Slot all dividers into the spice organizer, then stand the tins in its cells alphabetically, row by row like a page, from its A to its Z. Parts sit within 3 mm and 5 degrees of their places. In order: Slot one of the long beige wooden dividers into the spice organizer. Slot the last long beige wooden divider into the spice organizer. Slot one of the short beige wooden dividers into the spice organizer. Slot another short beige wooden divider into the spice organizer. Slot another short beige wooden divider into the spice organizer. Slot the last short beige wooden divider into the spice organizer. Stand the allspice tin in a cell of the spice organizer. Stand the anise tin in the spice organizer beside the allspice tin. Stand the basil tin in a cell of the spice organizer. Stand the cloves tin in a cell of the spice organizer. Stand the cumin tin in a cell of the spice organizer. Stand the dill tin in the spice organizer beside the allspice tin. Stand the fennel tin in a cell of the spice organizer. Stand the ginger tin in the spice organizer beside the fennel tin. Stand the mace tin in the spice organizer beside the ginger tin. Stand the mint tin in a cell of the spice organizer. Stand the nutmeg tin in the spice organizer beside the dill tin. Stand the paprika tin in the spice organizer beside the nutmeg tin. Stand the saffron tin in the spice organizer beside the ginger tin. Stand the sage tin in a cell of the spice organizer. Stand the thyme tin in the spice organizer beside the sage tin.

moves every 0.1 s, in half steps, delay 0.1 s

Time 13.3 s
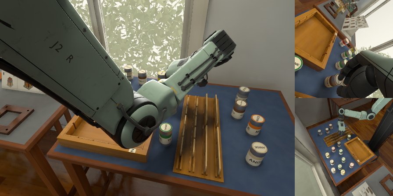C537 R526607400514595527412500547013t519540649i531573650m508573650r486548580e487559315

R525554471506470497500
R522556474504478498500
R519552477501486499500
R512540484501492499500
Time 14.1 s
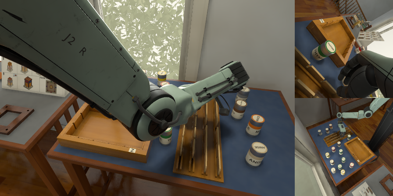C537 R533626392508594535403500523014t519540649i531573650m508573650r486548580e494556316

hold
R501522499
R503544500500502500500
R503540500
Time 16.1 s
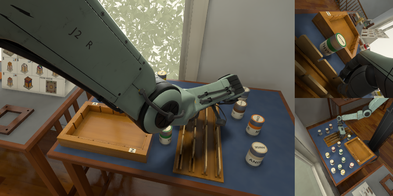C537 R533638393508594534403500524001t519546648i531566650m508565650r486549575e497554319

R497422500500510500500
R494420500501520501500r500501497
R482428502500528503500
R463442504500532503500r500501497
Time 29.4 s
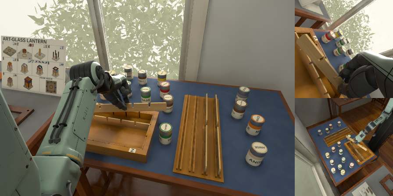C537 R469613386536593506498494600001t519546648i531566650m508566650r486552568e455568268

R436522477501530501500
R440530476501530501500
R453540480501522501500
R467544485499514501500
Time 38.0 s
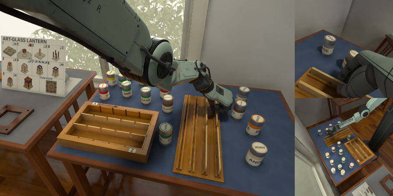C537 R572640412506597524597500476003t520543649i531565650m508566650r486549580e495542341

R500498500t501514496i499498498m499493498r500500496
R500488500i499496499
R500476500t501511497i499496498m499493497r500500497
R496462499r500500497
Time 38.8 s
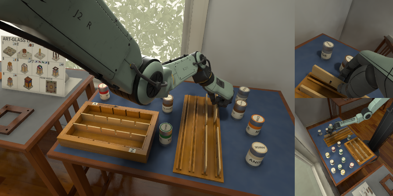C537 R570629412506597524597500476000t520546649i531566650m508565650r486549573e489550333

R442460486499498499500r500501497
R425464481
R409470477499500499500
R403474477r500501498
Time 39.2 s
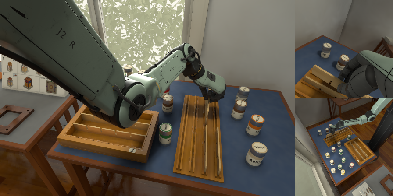C537 R560621409507597524597499477000t520546649i531566650m508565650r486550570e479558324

R402482475499500499500
R402488475
R399492476500500500500
R399494476500500500500
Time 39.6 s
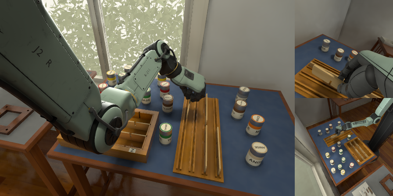C537 R536616403508597523597497477000t520546649i531566650m508565650r486552567e467564313

R399496476499500499500
R399498476499500499500
R399500476
R398500477500500500500
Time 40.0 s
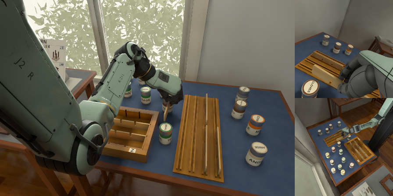C537 R517614398510597523597496476000t520546649i531566650m508565650r486552567e459567303

R399502478499500499500
R399504476
R399506476
R399510478500500500500t500510497i499496499m499492496
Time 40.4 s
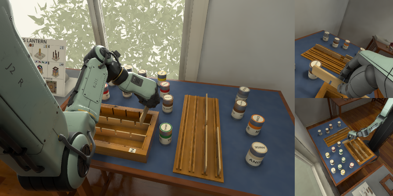C537 R494614392511597523597494476000t520546649i531566650m508565650r486552567e455569296

R402516478499500499500
R408524478
R423532482
R445540489
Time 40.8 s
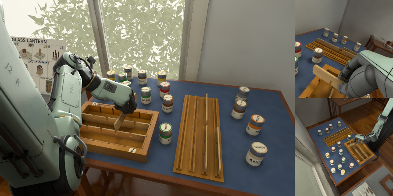C537 R470617386513596523597493476000t520546649i530567650m508564650r486552567e453569293

R467540494
R487534499
R497522500
hold
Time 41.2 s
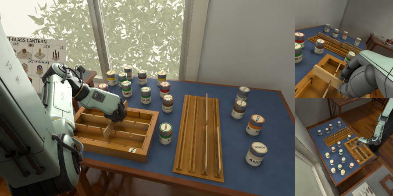C537 R462624385513597523597493476000t520546649i530567650m508564650r486552567e452569294

hold
R501500499500498500500
R503504500500492500500
R503506500499486501500
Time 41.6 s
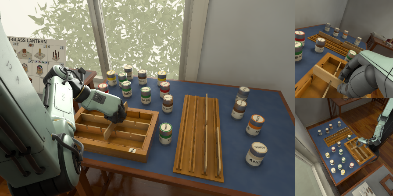C537 R462626385512597523597493476000t520546649i530567650m508564650r486552567e452569293

R503508497499486501500
R501510499500492500500
R500510500500496500500
R500510500
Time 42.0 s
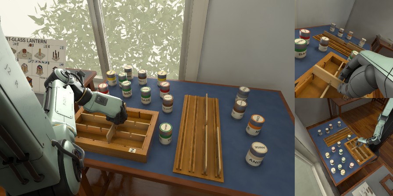C537 R463628384510597523599494485000t520546649i530567650m508564650r486552567e453569290

R500510500
R500510500
R500506500
hold
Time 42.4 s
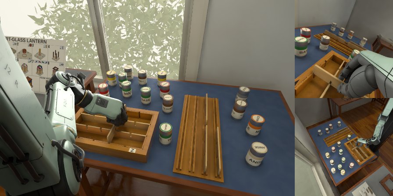C537 R463630385509597523599494486000t520546649i530567650m508564650r486552567e453569290

Rt499510497
hold
R500502500
R500510500
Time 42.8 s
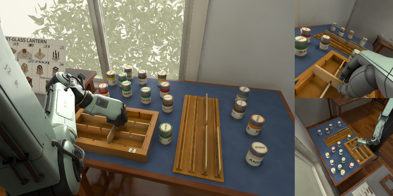C537 R463631385509597523599494486001t519546649i530567650m508564650r486552567e453569290

R500520500
R500528500
R500530500
R500524500
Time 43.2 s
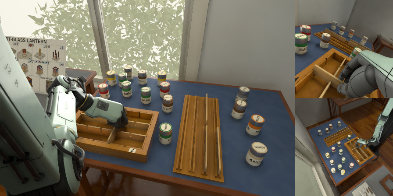C537 R463635385509597523599494486001t519546649i530567650m508564650r486552567e453569291

R500516500t499507498i500497499m500495497
R500508500t500502499i500499500m500498499
R500504500t500499500i500501500m500501500
hold
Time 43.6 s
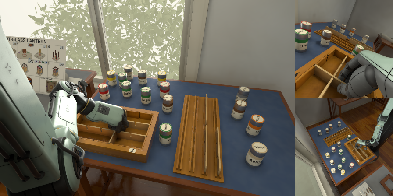C537 R463639385509597523599494486001t519545649i531567650m508564650r486552567e453569292

Rt500499500i500501500m500501500
Ri500501500m500501500
Rt500497500i500503500m500503500
Rt500495500i500506500m500507500r500499504
Rt500496500i500504500r500499506
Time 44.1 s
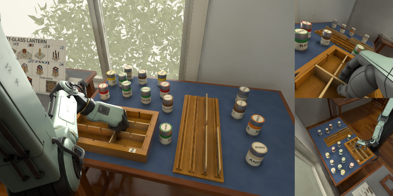C537 R463639385509597523599494486006t520543649i530569650m508567650r486552567e453569292

Rr500499506
R500494500r500499506
R500482500r500499506
R504466498r500498505
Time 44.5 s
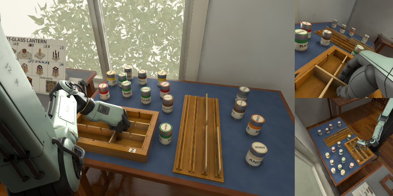C537 R463638385509597523599494486014t520539649i531573650m508573650r486550575e453569292

R513450495
R531442491
R556446485499502501500r500500501
R580456480496504502500
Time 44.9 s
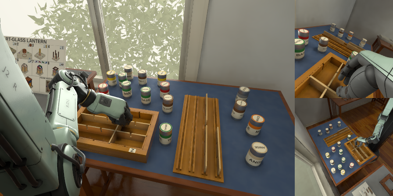C537 R468627383509597523599494486015t520539649i531573650m508573650r486548579e454569288

R596470475496504502500
R603480474497504500500
R604486469497504500500
R605490471497504500500
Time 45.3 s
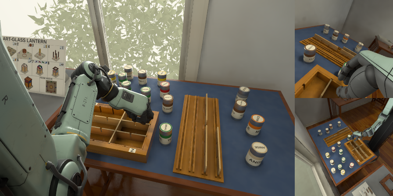C537 R486621378507598520599496484015t520539649i531573650m508573650r486548580e455569282

R605496471497504500500
R605498473497504500500
R607500472497504500500
R605502473497504500500
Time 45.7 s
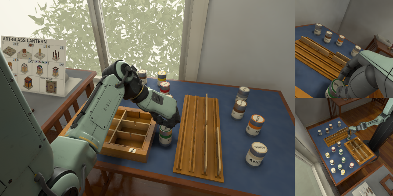C537 R509620372506598517598498482015t520539649i531573650m508573650r486548580e454569280

R605504471497504500500
R605506471497504500500
R605508473497504500500
R605514473497504500500
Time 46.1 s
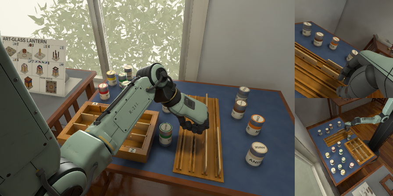C537 R535620364504599515598499479015t520539649i531573650m508573650r486548580e456569285

R603520474497504500500
R589526477497504500500
R566534483
R542538491
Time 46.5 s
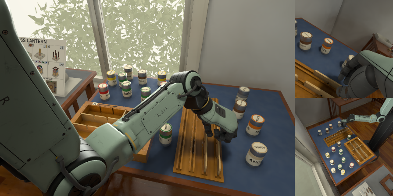C537 R554624359502599513597501477015t520539649i531573650m508573650r486548580e463569292

R520534497
R504526498
hold
hold
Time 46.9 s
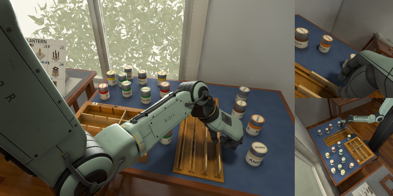C537 R559632358503599513597500477015t520539649i531573650m508573650r486548580e465568294

hold
R499514501
R499526501
R500530500
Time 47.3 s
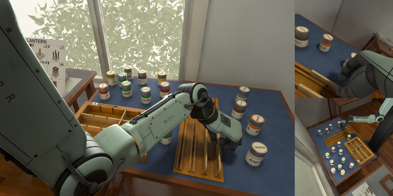C537 R559634358503599513597500476015t520539649i531573650m508573650r486548580e465568294

R500530500t500503500i500498500m500497500
R500524500t500506500i500494500m500494500
R500516500
R500508500t500506500i500494500m500494500
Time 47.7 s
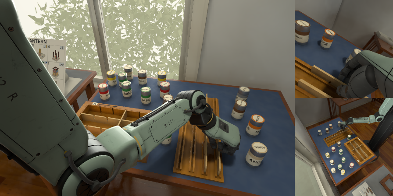C537 R559639358503599513597500476010t520542649i531571650m508570650r486548580e466568294

Rt500505500i500494500m500494500
R500500500t500502499i500499499m500498499
Rt500506498i499498499m500498498r500500498
R500500500t501510496i499497498m499497497r500500496
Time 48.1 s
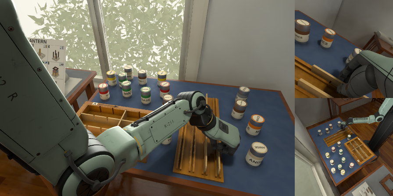C537 R559640358503599513597500476002t520544649i531566650m509566651r486548580e466568295

R500488500t501511496i499495498m499495497
R499472501t501511497i499494498r500500496
R492452503m500494498r500500497
R480436506r500500497
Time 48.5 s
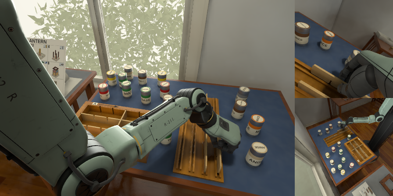C537 R559636358503599513597500476001t520546649i531566650m508566650r486548575e466568294

R458430512r500501497
R434436517499500499500
R417450523r500501497
R404464528499500499500
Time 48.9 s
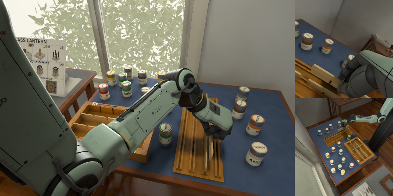C537 R548621361505599513597498476000t520546649i531566650m509566650r486549572e461569291

R397476529r500501497
R397484529499498499500
R397488529
R396490531500500500500r500502499
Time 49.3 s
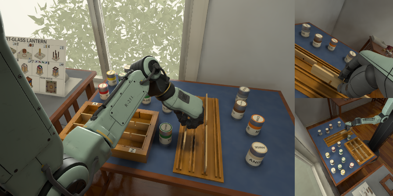C537 R526616367507599512597496477000t520546649i531566650m509566650r486550568e456569286

R393492531500500500500
R393496531
R395502532499500501500
R396506531499500499500
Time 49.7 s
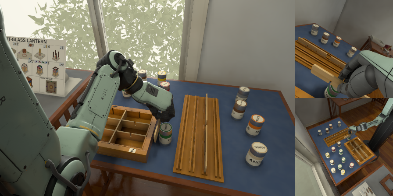C537 R503614374509599512597495476000t520546649i531566650m509566650r486552567e455569285

R400514529
R409524526
R430536521499500501500
R454544514
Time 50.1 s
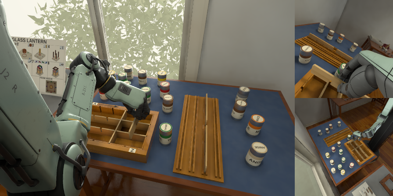C537 R485617379510599512597493476000t520546649i531566650m509566650r486552567e455569290

R478540506
R492532503
R499518501
hold
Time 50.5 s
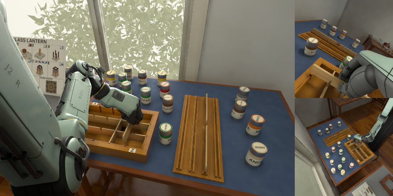C537 R478626381510599511597493476000t520546649i531566650m509566650r486552567e454569293

hold
R501504499500498503500
R503508497502498504500
R503510497
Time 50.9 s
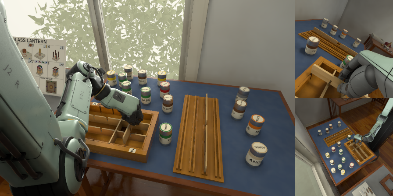C537 R478627381508599511597494477000t520546649i531566650m509566650r486552567e454569293

R500508500
R500508500
R499508501
R500510500
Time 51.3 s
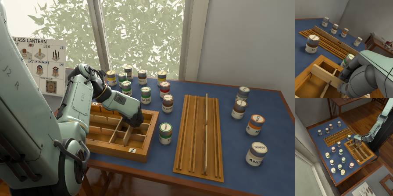C537 R478629381508599512597495477000t520546649i531566650m509566650r486552567e454569292

R500510500
hold
R500502500
hold
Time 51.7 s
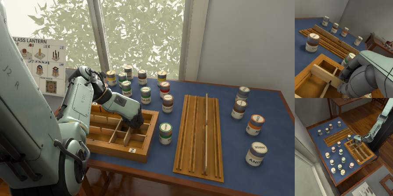C537 R478631381508599512597495477000t520546649i531566650m509566650r486552567e454569292

hold
R500510500
R500520500
R500528500
R500530500
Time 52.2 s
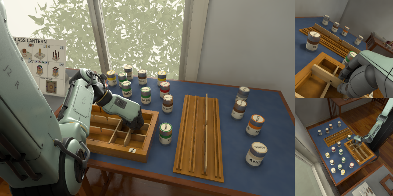C537 R478634381508599512597495477000t520546649i531566650m509566650r486552567e454569293

R500524500
R499516499t501508498i499496499m499496498
R499510499t500503499i500499499m500498499
R500506500t500499500i500501500m500501500
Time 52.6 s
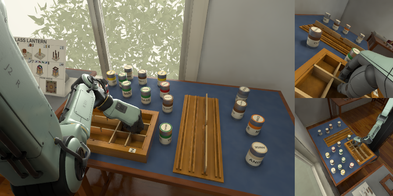C537 R478639381508599512597495477001t520546649i531566650m508566650r486552567e454569293

hold
Rt500499500i500501500m500501500
Rt500499500i500501500m500501500
Rt500497500i500503500m500503500
Rt500494500i500506500m500506500r500498503
Rt500496500i500504500r500497507
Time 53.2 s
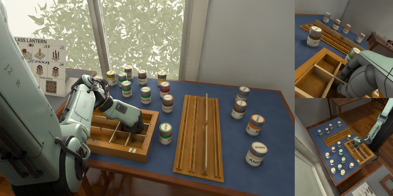C537 R478639381508599512597495477006t519543649i531568650m509568651r486552567e454569294

Rr500497508
Rr500498507
R500492500r500499505
R500480500m500499500
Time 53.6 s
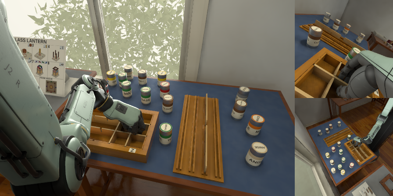C537 R478639381508599512597495477014t519540649i531572650m509573651r486549575e454569294

R504462498m500499499r500500502
R510444496
R528438491501500501500
R552442486504500501500
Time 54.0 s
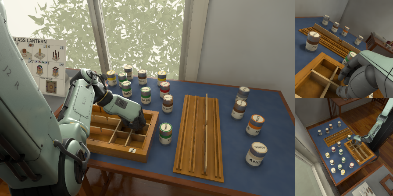C537 R479631381508599512597495477014t519539649i531572650m509572650r486548579e454569292

R574456477
R591468471504500498500
R600482468506500500500
R603490468506500500500
